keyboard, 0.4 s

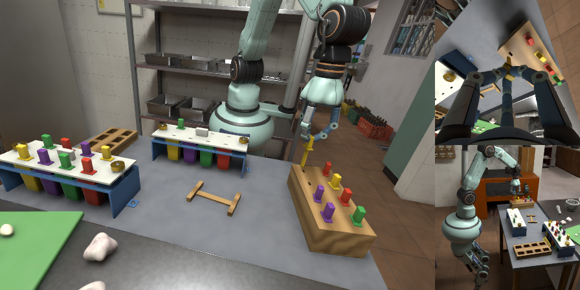R 259 209 503, 0 100 -1, 21 -1 -98, 8, tips 0 -10 146, 12 6 146, -12 6 146. Base. Camera 383, 4 45 89, 100 -8 0

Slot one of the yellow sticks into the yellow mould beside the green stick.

> a80 r25 w22 q14 x8 thumb 0 3 -3 index -6 -2 -3 middle 5 -2 -4
